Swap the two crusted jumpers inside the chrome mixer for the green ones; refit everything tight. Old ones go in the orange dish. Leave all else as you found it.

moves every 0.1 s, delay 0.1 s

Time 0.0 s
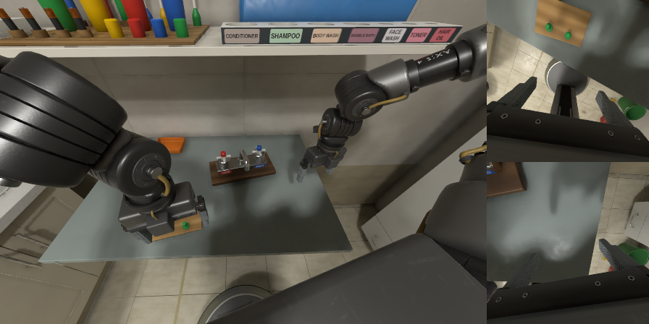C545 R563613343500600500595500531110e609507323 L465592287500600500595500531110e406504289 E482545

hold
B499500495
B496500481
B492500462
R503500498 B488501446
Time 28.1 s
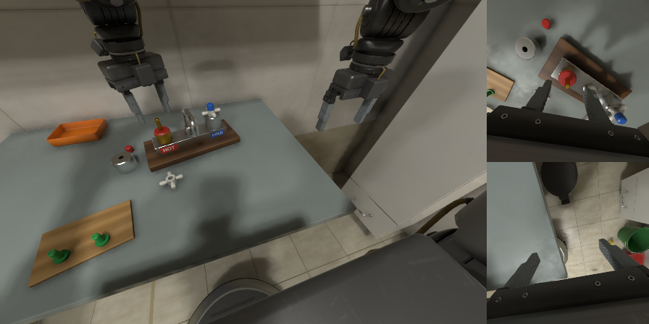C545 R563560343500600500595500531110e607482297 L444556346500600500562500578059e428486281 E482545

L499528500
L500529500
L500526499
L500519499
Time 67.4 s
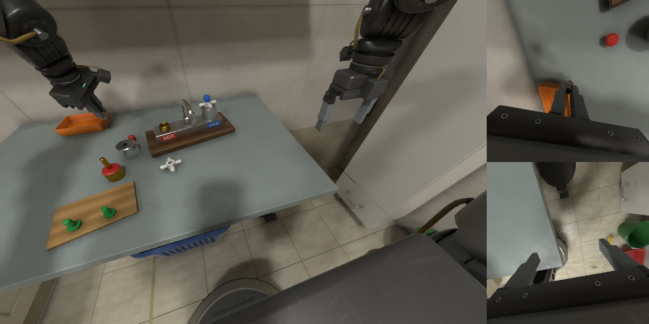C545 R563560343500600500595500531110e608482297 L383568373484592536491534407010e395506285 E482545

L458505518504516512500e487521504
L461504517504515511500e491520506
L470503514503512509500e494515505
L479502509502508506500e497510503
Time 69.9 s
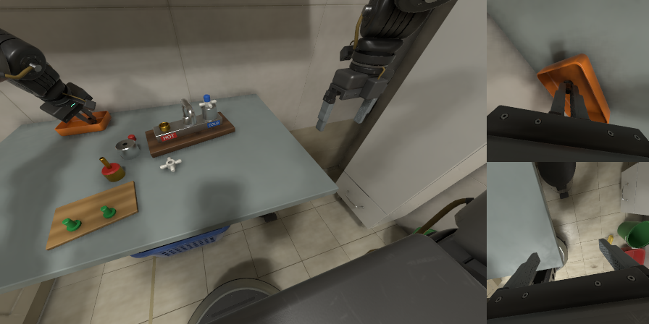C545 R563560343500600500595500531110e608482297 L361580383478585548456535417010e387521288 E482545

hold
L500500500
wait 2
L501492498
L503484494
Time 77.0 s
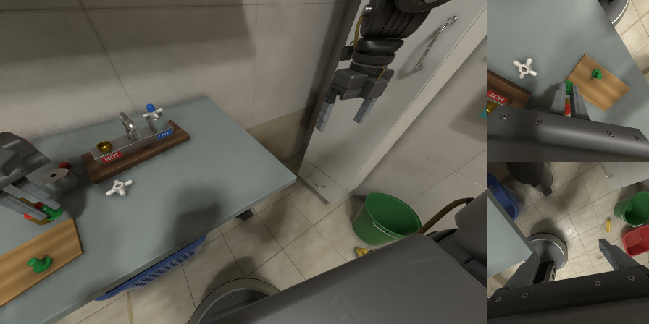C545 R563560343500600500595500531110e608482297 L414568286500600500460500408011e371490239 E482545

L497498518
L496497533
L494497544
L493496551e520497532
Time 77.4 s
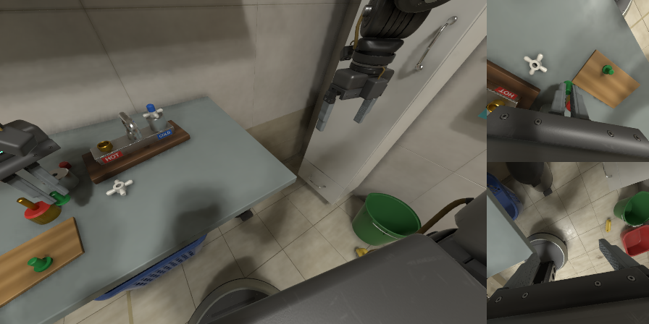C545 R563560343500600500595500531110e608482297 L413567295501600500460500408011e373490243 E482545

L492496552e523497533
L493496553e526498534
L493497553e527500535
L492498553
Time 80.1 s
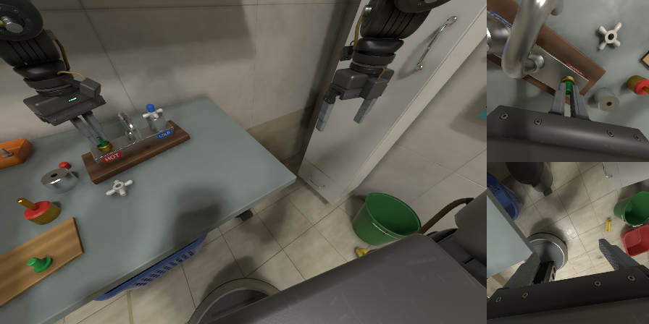C545 R563560343500600500595500531110e607482297 L406568336500600500460500408011e394493274 E482545

L499505500
hold
L499502500500500500518
hold
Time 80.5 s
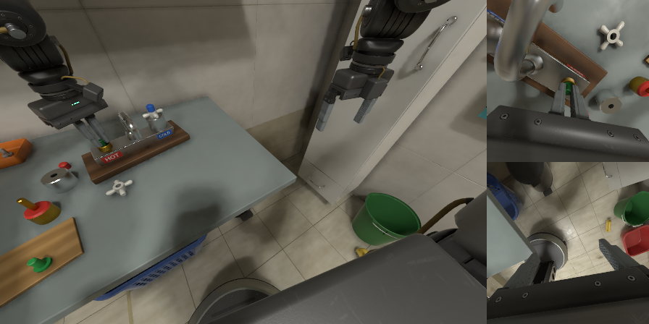C545 R563560343500600500595500531110e607482297 L406570336500600500460500408011e393494274 E482545

hold
hold
hold
hold
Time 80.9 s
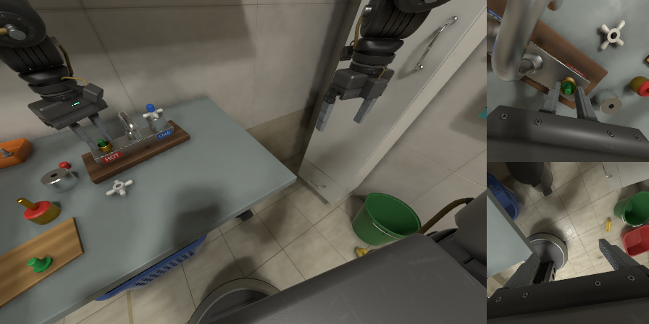C545 R563560343500600500595500531110e608482297 L406571336500600500460500408029e393494274 E482545

hold
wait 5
L499491500
L499484498
L498481493500497500500
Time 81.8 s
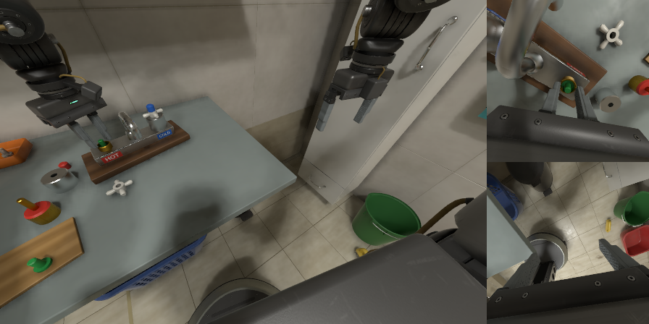C545 R563560343500600500595500531110e608482297 L406568336500600500460500408029e393494274 E482545

L496484485500493500500e499486483
L492490473500488500500e488485473
L488494462500484500530e477490465
L486499456500481500500e468498463
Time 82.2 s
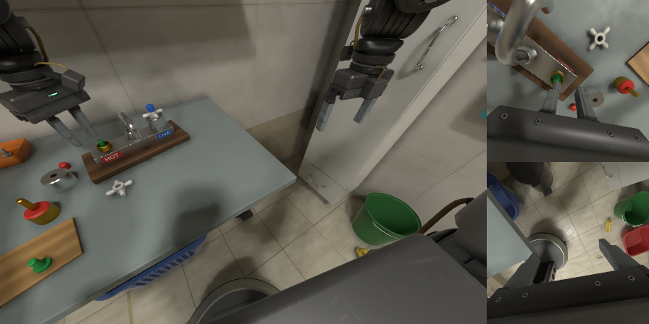C545 R563560343500600500595500531110e607482297 L403563326500600500474500403029e389488263 E482545

L486503455500480500500e467502464
L486506455499480500500e467505464
L486507455499480499500e470507464
L487508456499481499500
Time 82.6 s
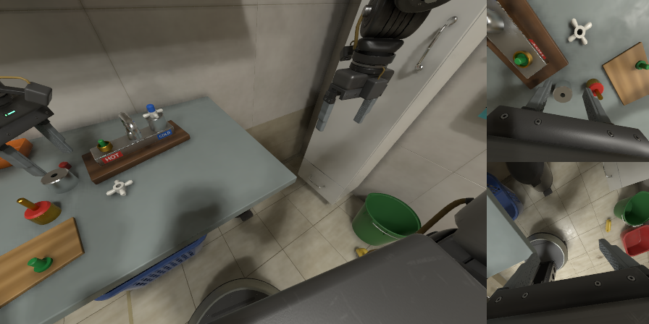C545 R563560343500600500595500531110e608482297 L398564310500600500499500400059e379489252 E482545

L487508458500482500500
L490508467499485500500
L493506478499490500500
L497504490499495500500
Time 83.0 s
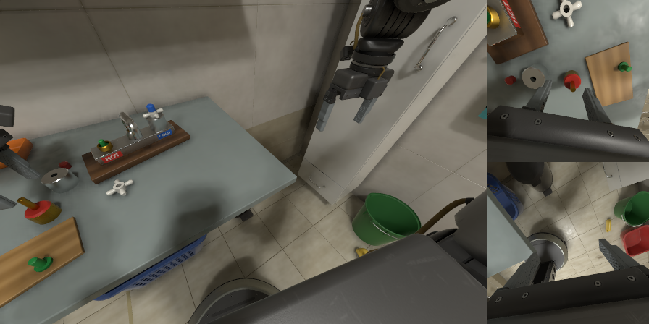C545 R563560343500600500595500531110e608482297 L393568294500600500523500403059e368494237 E482545

L499501496
hold
hold
hold
L500510500
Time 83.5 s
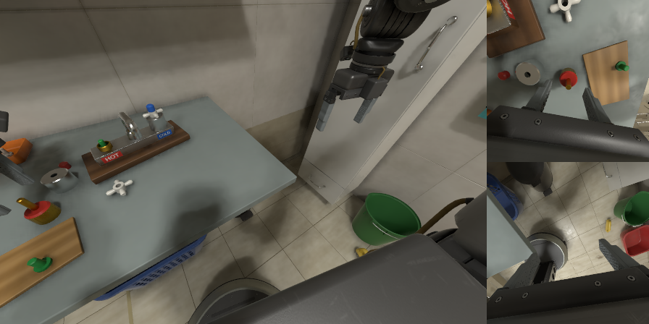C545 R563560343500600500595500531110e608482297 L393568293500600500525500403059e367494236 E482545

L500521500
L500529499
L499529499
L500525498e493511504
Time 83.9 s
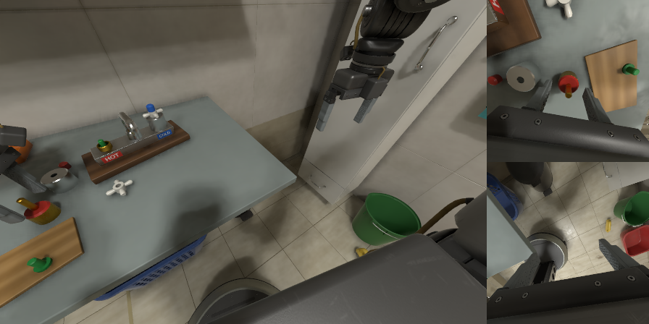C545 R563560343500600500595500531110e608482297 L393577293500600500525500403059e365498238 E482545

L500519499e496507503
L500511500
L500505500
hold
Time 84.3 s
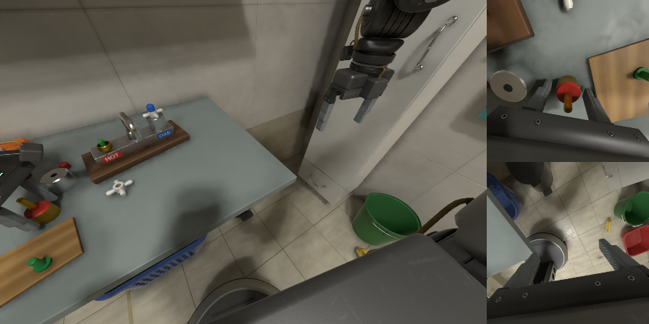C545 R563560343500600500595500531110e608482297 L392583293500600500525500403059e363501239 E482545

hold
L500500500500500500469
hold
hold
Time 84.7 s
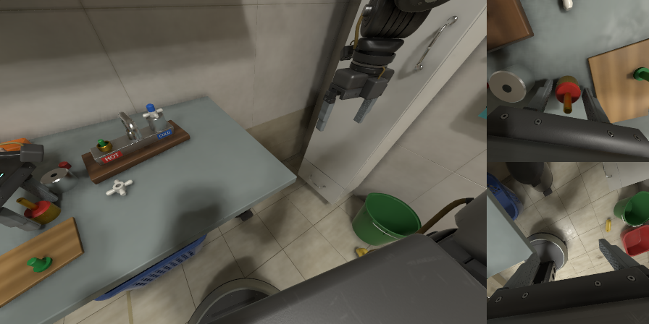C545 R563560343500600500595500531110e607482297 L392584293500600500525500403049e363501239 E482545

hold
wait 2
L501493501
L502486505500498500500
L505479515500493500500
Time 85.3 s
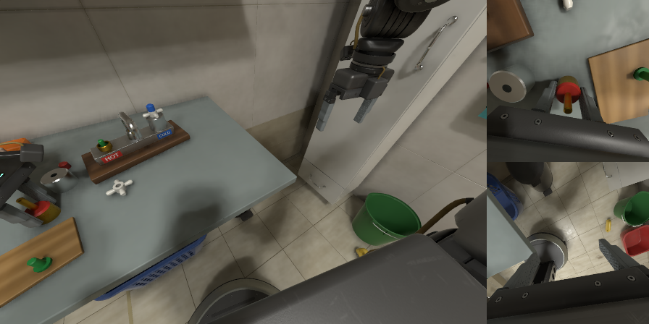C545 R563560343500600500595500531110e608482297 L393583293500600500525500403041e363501239 E482545

L508476525500489500500
L511475534500485500500
L512476539500483500500e528482528
L513476541500482500500e535478528
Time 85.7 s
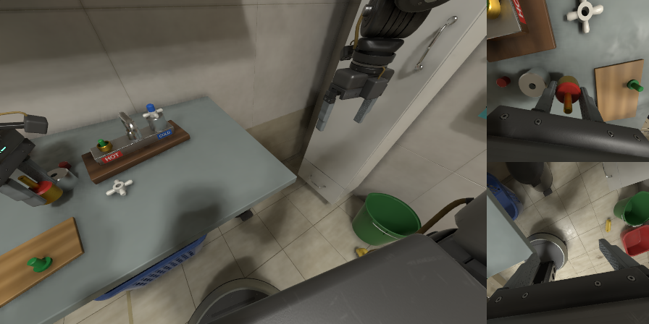C545 R563560343500600500595500531110e608482297 L395574302500600500538500407041e369496245 E482545

L513477542501482500500e537480528
L513479541501483501500
L513483541500483500500
L512488540500483500500
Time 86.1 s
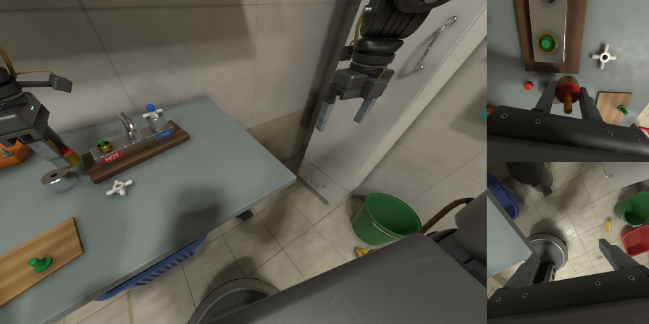C545 R563560343500600500595500531110e607482297 L400565319500600500560500420041e383489258 E482545

L512492538500483500500e533500531
L509498529501487500500e528498522
L506504520501491500500
L502510510
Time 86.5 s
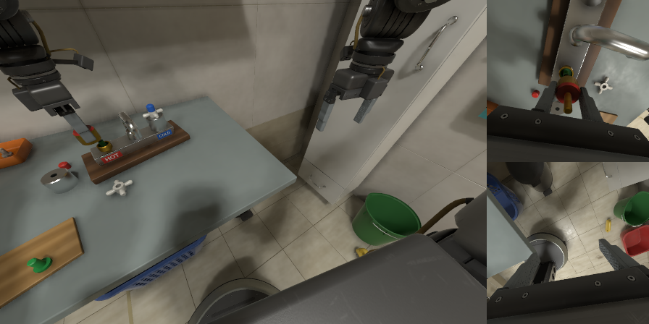C546 R563560343500600500595500531110e607482297 L405562333500600499576499435041e396488270 E482545

L500513503500498500500
L500510500
hold
hold
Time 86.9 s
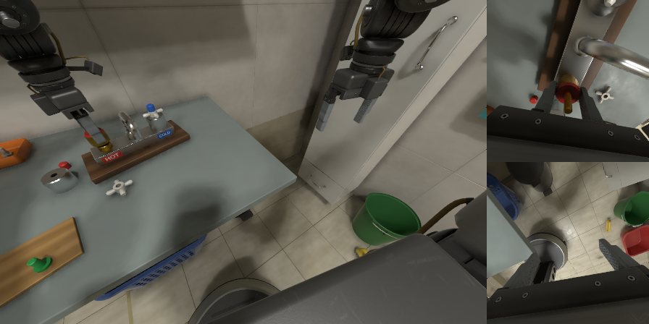C545 R563560343500600500595500531110e608482297 L406566336500600500579500439041e397491273 E482545

L500499499
hold
L499500499
L500501499
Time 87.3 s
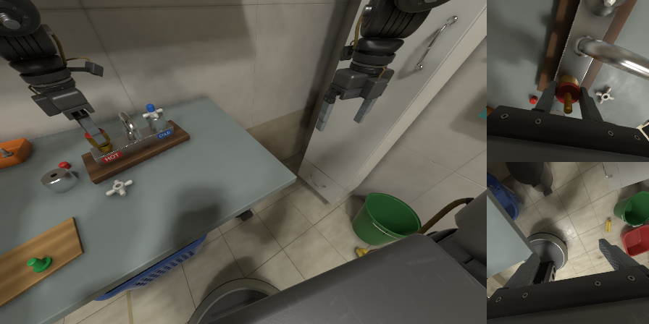C545 R563560343500600500595500531110e608482297 L406566336500600500579500439041e396491273 E482545

L500503499
L500504499
L499504499
L499503500
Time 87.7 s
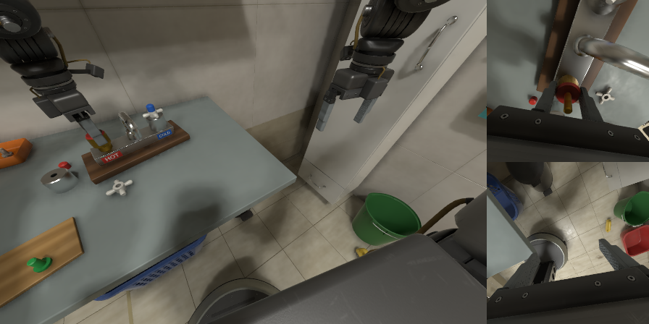C545 R563560343500600500595500531110e608482297 L406567336500600500579500439041e395491273 E482545

L500503500
L500504500
L500504499
hold
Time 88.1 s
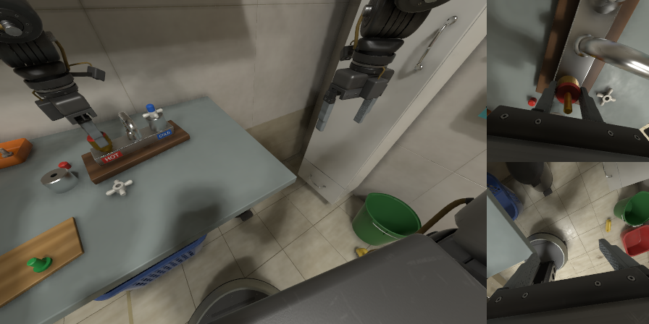C545 R563560343500600500595500531110e607482297 L406569336500600500579500439041e394492273 E482545

hold
L499500499500523500500
L499501499501547500500
L499501499501559500500e502497498
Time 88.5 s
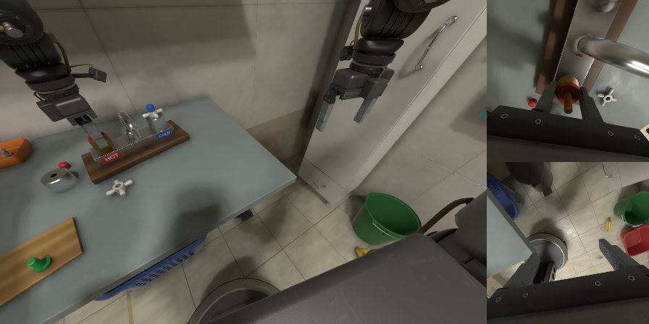C545 R563560343500600500595500531110e607482297 L406569336500600500572500431041e395492273 E482545

L499501499501559501500e500500500
L499500499501559501500e498501500
L500500499501560501500
L500500499501560500500e498500499
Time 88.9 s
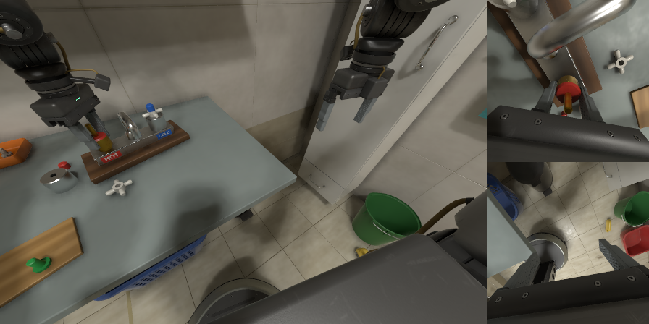C546 R563560343500600500595500531110e607482296 L406569336500600499499499400041e395491272 E482545

L500500499501560500500
L499500499501560500500e496501499
L499500499501560500500e496502499
L499500499501560500500
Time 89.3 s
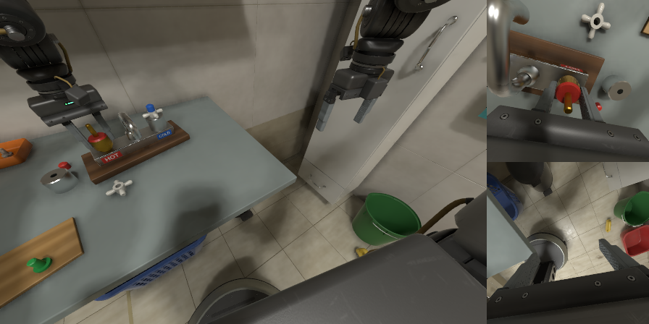C545 R563560343500600500595500531110e607482297 L406569336500600499425499434041e396491273 E482545

L499500498501560499500e497501498
L499500498501560499500
L499500498500560499500e497501499
L499500498500560500500e497501500
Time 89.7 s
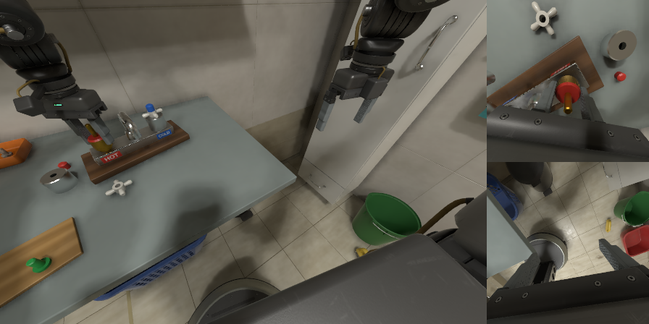C546 R563560343500600500595500531110e607482296 L406569336500600500401500511041e396491272 E482545

L499500498500560500500
L499500498500560500500e499501500
L499500498500560500500
L499500498500561500500e499501500
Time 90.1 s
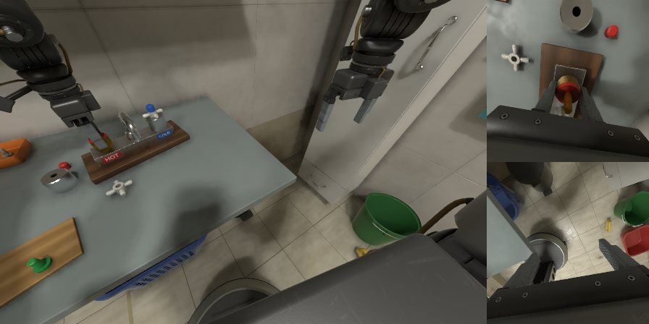C545 R563560343500600500595500531110e607482297 L406570336500600500441500581041e396491272 E482545

L499500499500556500500
L498500499500537500500
L498501499500512500511
L498501499500482500500
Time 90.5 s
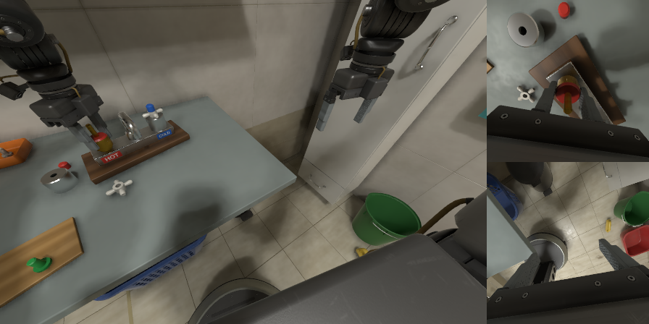C545 R563560343500600500595500531110e607482297 L406570336500600500509500600041e396490272 E482545

L498501499500459500500
L500500499500447500500
L500499500500444500500
L501500500500445500500e497503502
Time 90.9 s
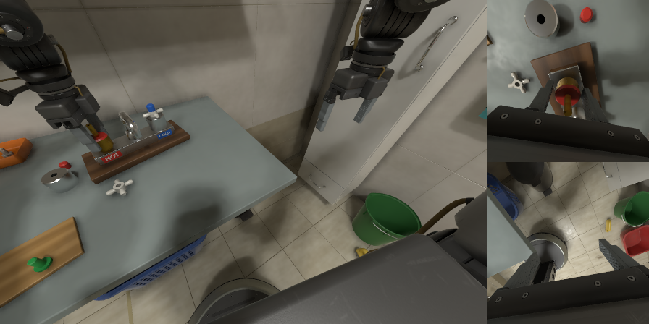C545 R563560343500600500595500531110e608482297 L406570336500600500465500594052e394493273 E482545

L500500500500445500500
L500500500500445500500e501499500
L500500500500444500500
L500499500499445500500e502499500
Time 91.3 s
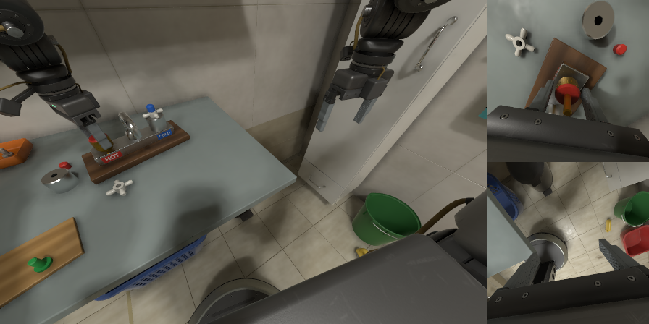C545 R563560343500600500595500531110e608482297 L406570336500600500409500542052e393494274 E482545

L500500500500444499500e501499500
L500500500500445500500e501498498
L500500499500444500500e499501500
L500499500500444500500e500500500
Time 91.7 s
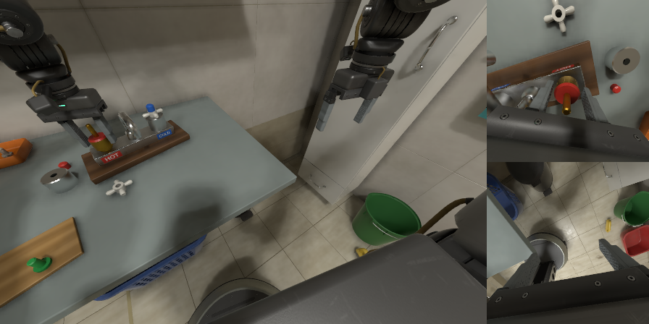C545 R563560343500600500595500531110e607482297 L406570336500600500406500466052e393494274 E482545

L500500500500445500500e499501500
L500500500500445500500e500500500
L500500500500445499500e501499500
L500500500500445499500e501499500
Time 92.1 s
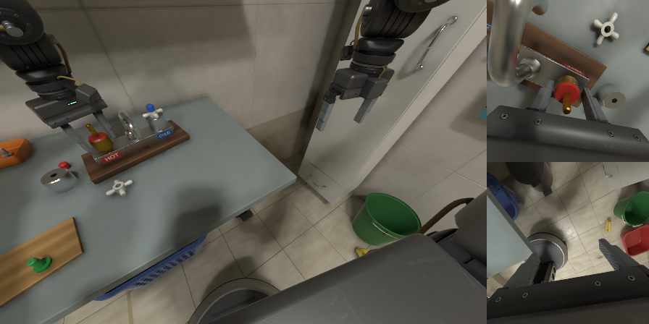C545 R563560343500600500595500531110e607482297 L406570336500600500457500410052e393494274 E482545

L500500500499444500500e501499500
L500500499499444500500e500501501
L500500500500445500500e500500500
L500500500500444500500e499501500
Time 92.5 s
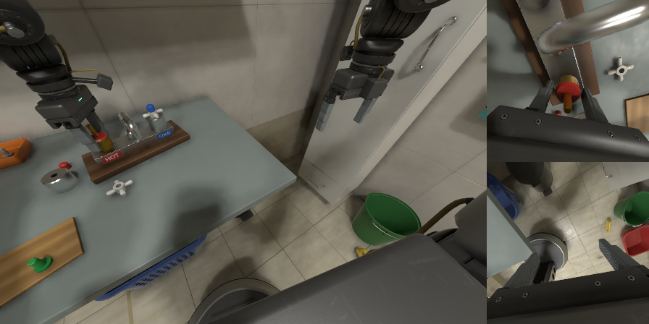C545 R563560343500600500595500531110e608482297 L406570336500600500533500406052e393494274 E482545

L500499500500444500500e501498499
L500500500500444499500
L500500500500445499500e500500500
L500500500500444500500
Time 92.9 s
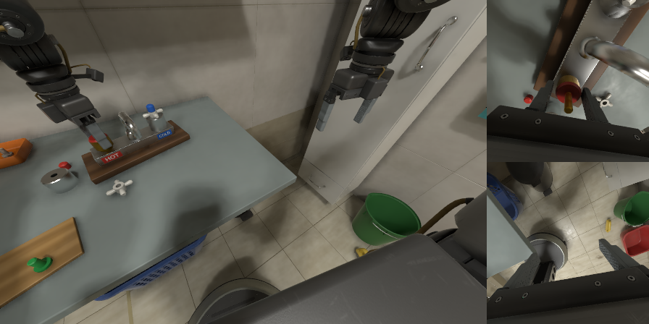C545 R563560343500600500595500531110e607482297 L406570336500600500590500456052e393494274 E482545

L500500499499445500500e502497499
L500500499500445500500
L500500500500448500475e498503501
L500500500500465500500
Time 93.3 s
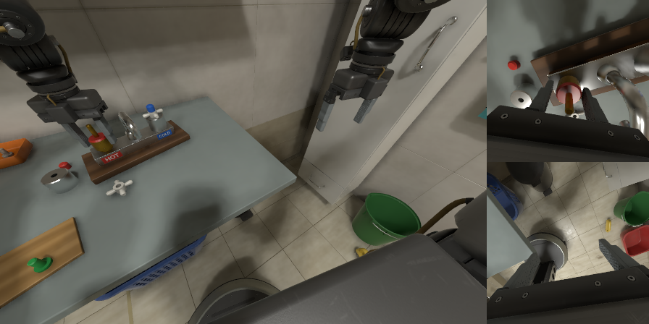C545 R563560343500600500595500531110e608482297 L406570336500600500595500532052e393494274 E482545

L500500501
hold
L499499500500500500500
hold
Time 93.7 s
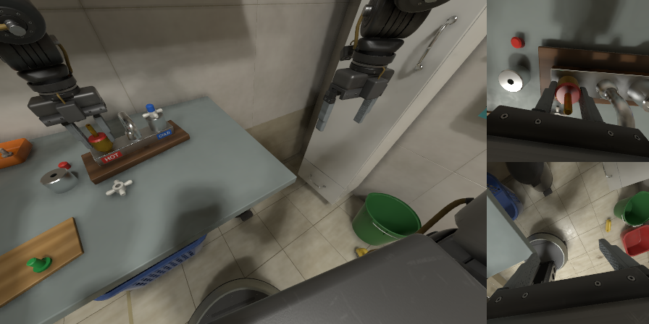C545 R563560343500600500595500531110e607482297 L406570336500600500581500559041e392495275 E482545

hold
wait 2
L499499500500523500500
L499499500500547500500
L499499500500560500500e508489495
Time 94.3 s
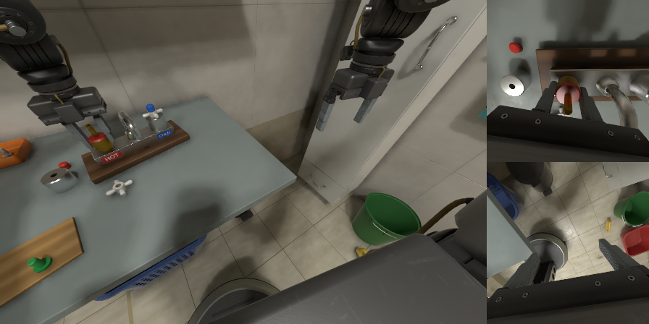C545 R563560343500600500595500531110e607482297 L406570336500600500590500543041e392495274 E482545

L499499500500560500500
L499499500500560500500
L500499500500561500500e503496497
L500499500501560500500e500499499
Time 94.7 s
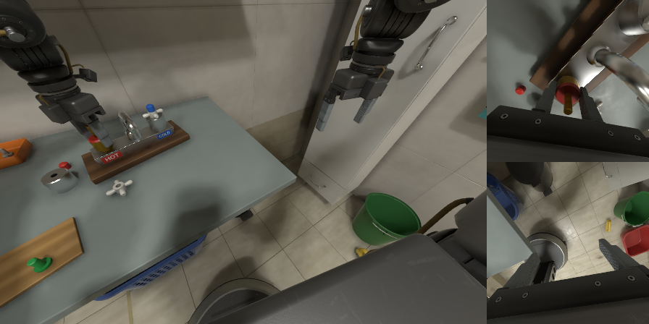C545 R563560343500600500595500531110e607482297 L406570336500600500592500461041e395492273 E482545

L500499500501559500500e498502500
L500499500501560500500
L500499500501560500500e498501500
L500499500501560500500
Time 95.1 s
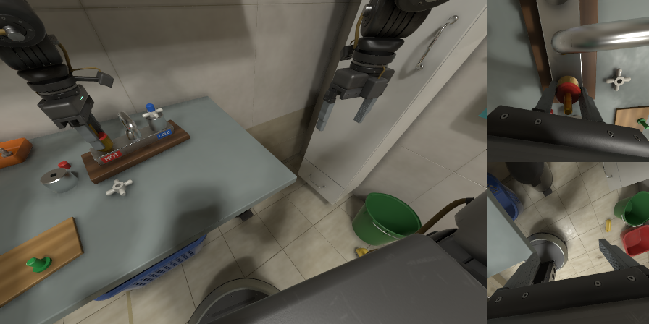C545 R563560343500600500595500531110e607482297 L406570336500600500533500405041e396491273 E482545

L500499500501559500500e498500499
L500499500501559500500e497501500
L500499500501559500500
L500499500501559500500e498500499
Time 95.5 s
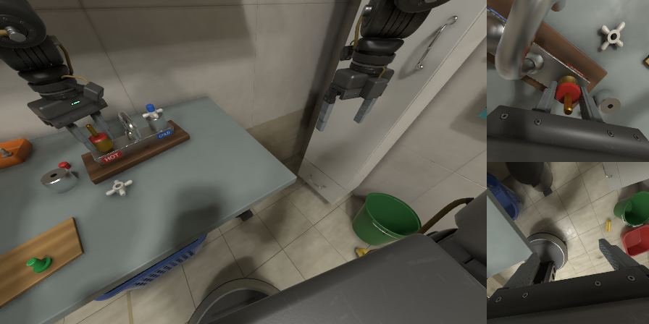C545 R563560343500600500595500531110e608482297 L406570336500600499452499412041e395492273 E482545

L500499499501559500500
L500499499501560499500e497501499
L500499499501560499500e497502499
L500499499501560499500
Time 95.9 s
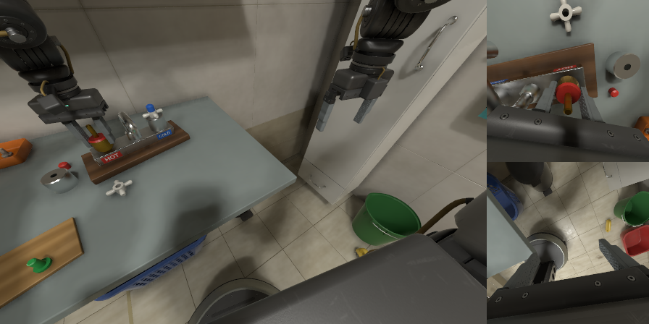C546 R563560343500600500595500531110e607482297 L406570336500600499403499476041e396491273 E482545

L500499499501559499500e498500499
L500499499500559499500e497501500
L500499499500560499500e497501500
L500499499500560499500e498500499
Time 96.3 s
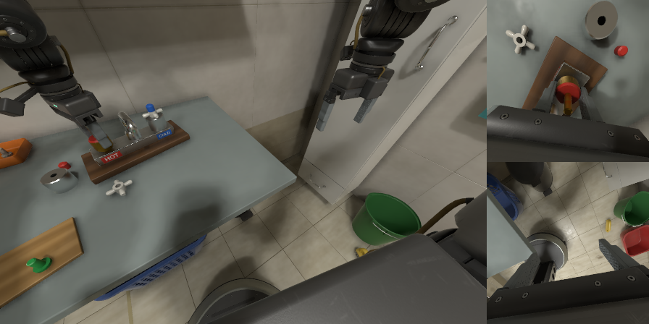C545 R563560343500600500595500531110e608482297 L406570336499600500417500556041e396491273 E482545

L499499499500559499500
L499499499500559500500e499501499
L499499499500560500500
L499499500500559500500
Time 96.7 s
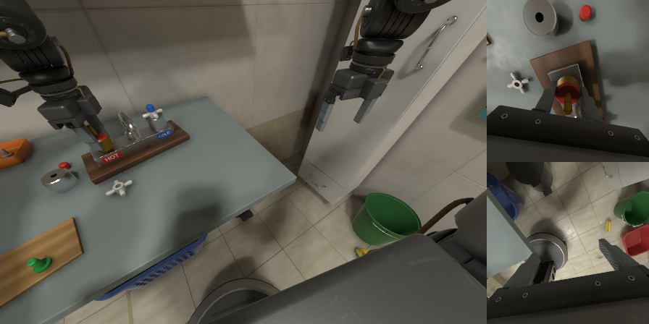C545 R563560343500600500595500531110e607482297 L406570336500600500486500599041e396491273 E482545

L499499500500555500500
L499499500500536500500
L499499500500512500511
L499499500500480500500
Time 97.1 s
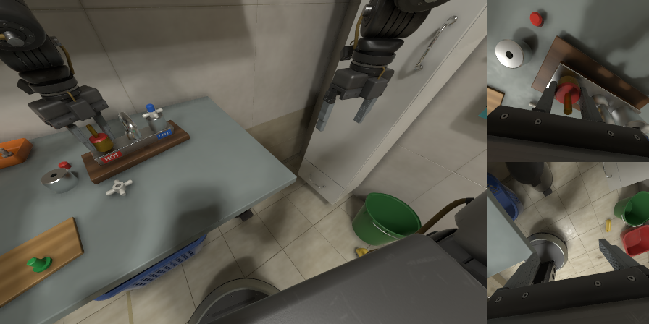C545 R563560343500600500595500531110e607482297 L406570336500600500547500589041e398489272 E482545

L499499500500455500500
L500499499500443499500
L500500500500440499500
L500500500500441500500
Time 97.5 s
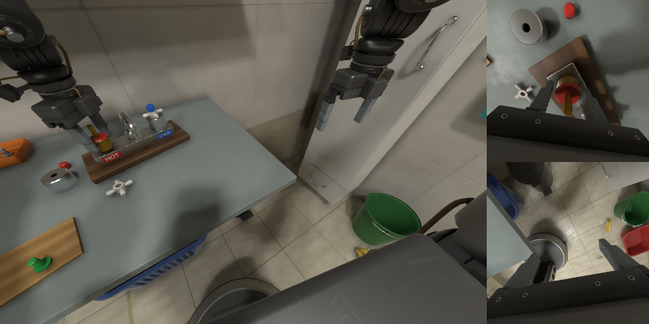C545 R563560343500600500595500531110e608482297 L406570336500600500488500599052e395491273 E482545

L500501500499441500500e496506504
L500500500499441500500e499503502
L500500500500441500500e501499500
L501500499500441500500
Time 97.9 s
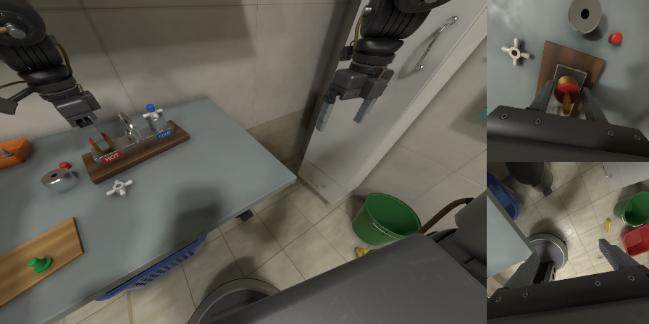C545 R563560343500600500595500531110e608482297 L406570336500600500419500558052e393494274 E482545

L500500499500440500500e500500500
L500500500500440500500e500500500
L500499500500441500500e501498500
L500500500500441499500e501498500
